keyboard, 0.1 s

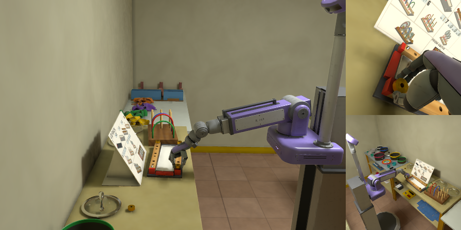R 42 757 1572, 1 100 -1, -98 1 20, 24, tips 15 28 122, 24 66 123, 6 67 123, -8 28 65, -17 32 57. Base. Camera 1659, 1 29 96, 100 -2 0

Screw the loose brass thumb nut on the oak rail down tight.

> w1 e11 x15
